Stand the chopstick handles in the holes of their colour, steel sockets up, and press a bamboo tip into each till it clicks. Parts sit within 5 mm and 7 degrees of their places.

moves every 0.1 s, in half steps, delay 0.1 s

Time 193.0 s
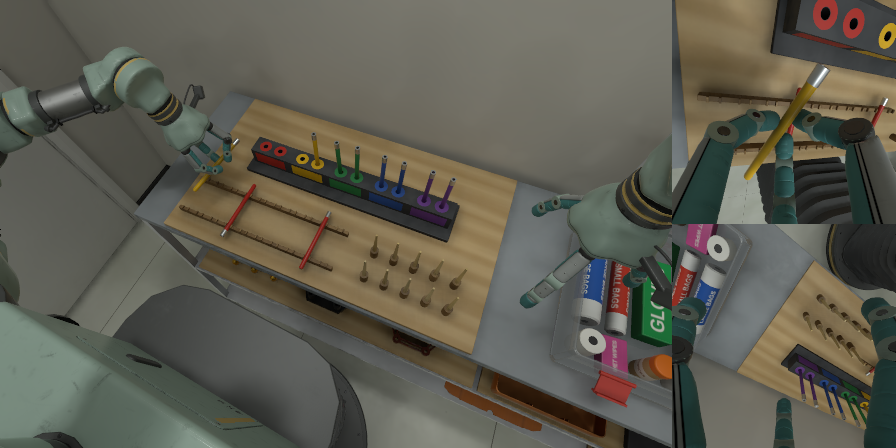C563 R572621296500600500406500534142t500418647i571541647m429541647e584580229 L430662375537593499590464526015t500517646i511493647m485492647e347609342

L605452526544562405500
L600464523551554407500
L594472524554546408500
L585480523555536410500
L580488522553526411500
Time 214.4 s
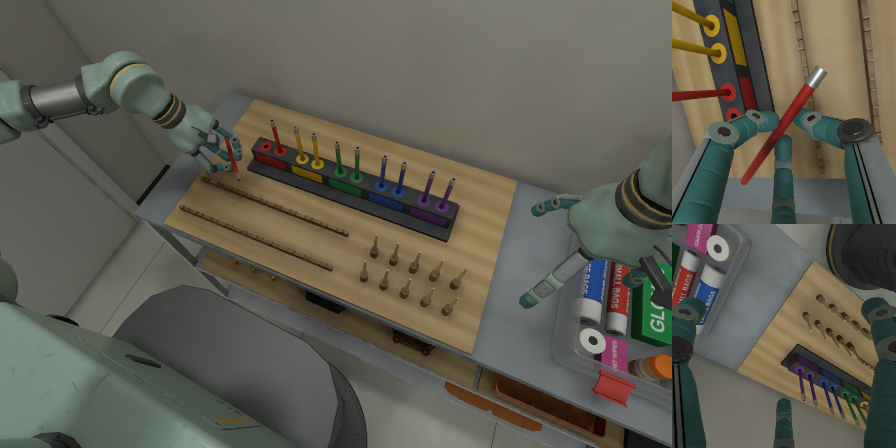C563 R572621296500600500406500534142t500418647i571541647m429541647e584580229 L436658374547588503493507401017t500518647i511492647m485490646e345604341

L511472560422438424500
L513478555414442427500
L517484551410448426500
L521488548409454425500
L529494545419460417500
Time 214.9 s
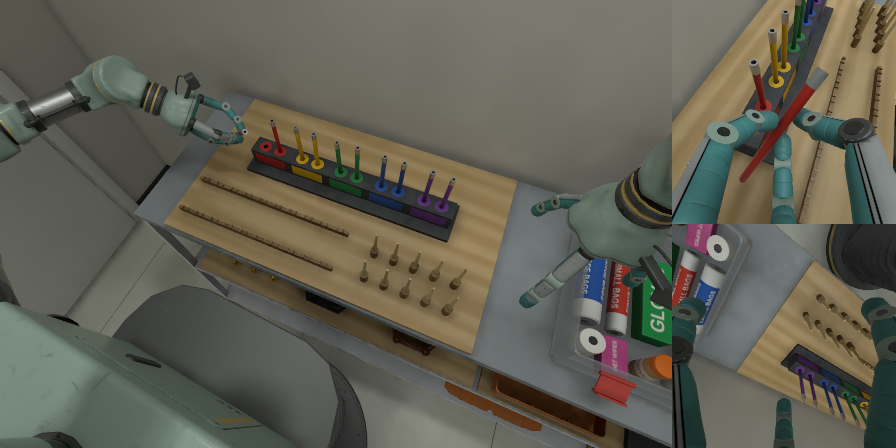C563 R572621296500600500406500534142t500418647i571541647m429541647e584580229 L440652385585552493524451416017t500518647i511492647m485490647e342613337

L533500543435462413500
L534512535458464430500
L530518525479468454500
L522516513492476477500
hold
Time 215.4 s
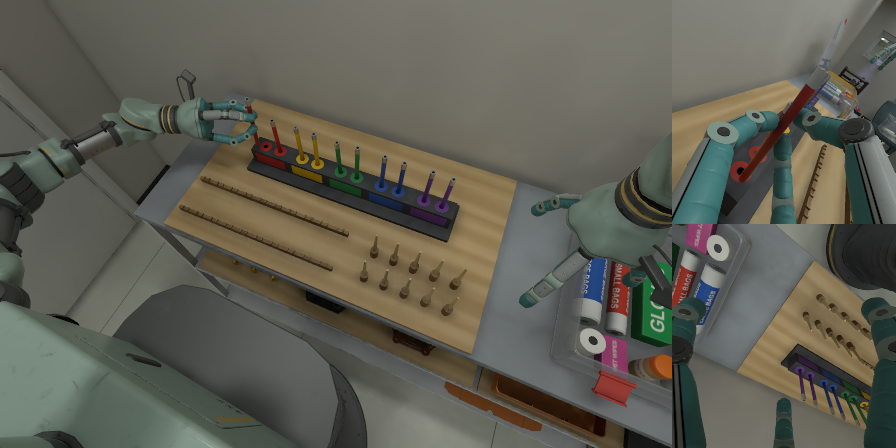C563 R572621296500600500406500534142t500418647i571541647m429541647e584580229 L446652394600504504505414449017t500518647i511492647m485490647e349633334

hold
hold
hold
hold
hold
hold
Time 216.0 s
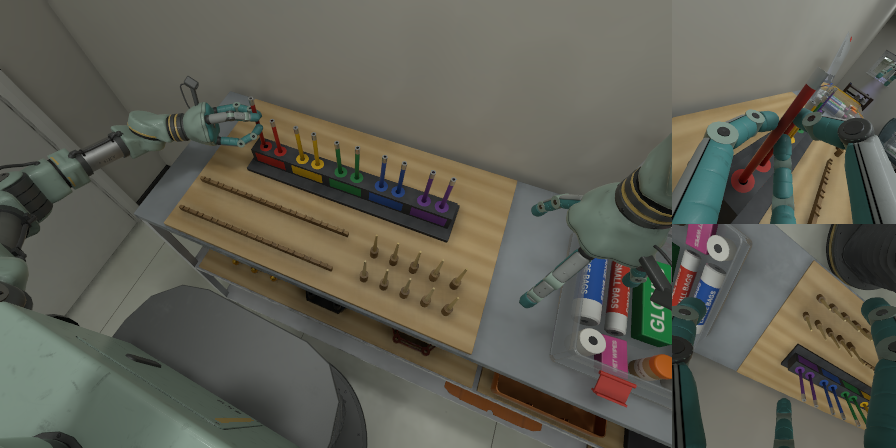C563 R572621296500600500406500534142t500418647i571541647m429541647e584580229 L448653395600500510505413451017t500518647i511492647m485490647e349636333

L501496497
hold
L501496497
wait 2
L499498498497500497500
L499500498495500493500
L499504498494500494500
L499506498496500495500
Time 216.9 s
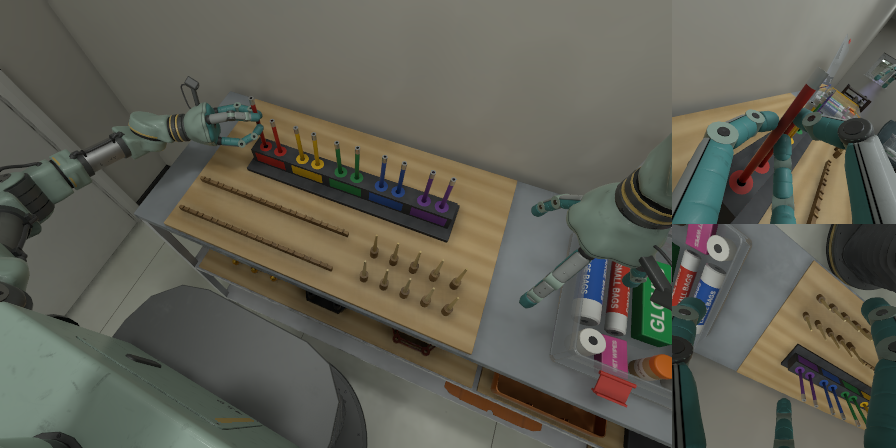C563 R572621296500600500406500534142t500418647i571541647m429541647e584580229 L448653395600498510503412452017t500518647i511492647m485490647e350637333

L499512498
L501518497
L501528497
L499538498e520516503
L499542498
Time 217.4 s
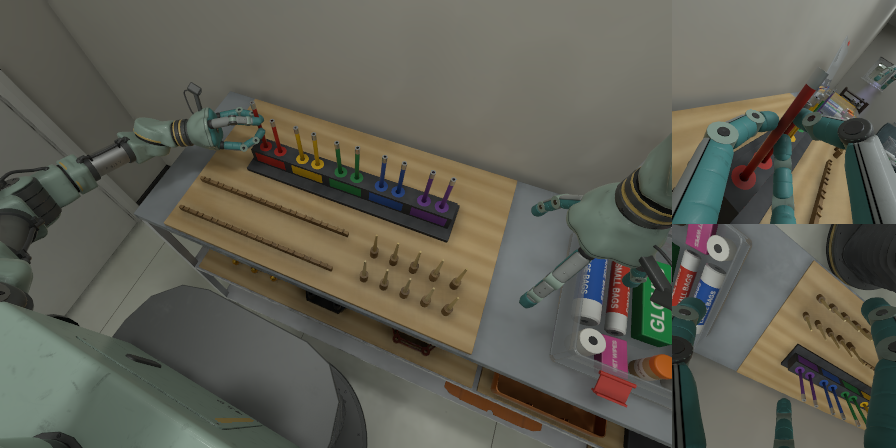C563 R572621296500600500406500534142t500418647i571541647m429541647e584580229 L449657395599497510502412453017t500518647i511492647m485490647e351639333

L499544498
L501536497
L499528498
L499516498
hold
